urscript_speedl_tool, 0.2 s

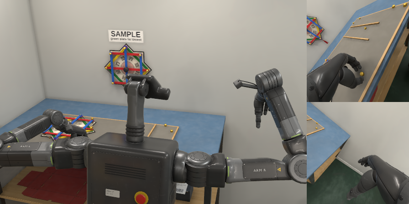R 397 575 1157, 0 100 0, 28 0 96, 96, tips 15 -12 123, 21 106 124, 4 106 125, -13 107 122, -28 104 102. L -375 816 1370, 0 100 0, -72 0 -69, 23, tips 15 -28 124, 24 -66 125, 6 -65 125, -10 -40 66, -21 -39 59. Base. Camera 853, -1 39 92, 100 3 0

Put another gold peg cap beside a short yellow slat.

speedl(in_tool([0.000, 0.000, 0.000, 0.00, 0.00, 0.00]), a=5) # right
rq_move(0) # right
set_thumb([0.000, 0.000, 0.000]) # right
set_index([0.000, 0.000, 0.000]) # right
set_middle([0.000, 0.000, 0.000]) # right
set_ring([0.000, 0.000, 0.000]) # right
set_little([0.000, 0.000, 0.000]) # right
speedl(in_tool([0.002, 0.004, 0.040, 0.00, 0.00, 0.00]), a=5) # left
rq_move(194) # left
set_thumb([0.000, 0.000, 0.000]) # left
set_index([0.000, 0.000, 0.000]) # left
set_middle([0.000, 0.000, 0.000]) # left
set_ring([0.000, 0.000, 0.000]) # left
set_little([0.000, 0.000, 0.000]) # left
set_base([0.000, 0.000, 0.00])
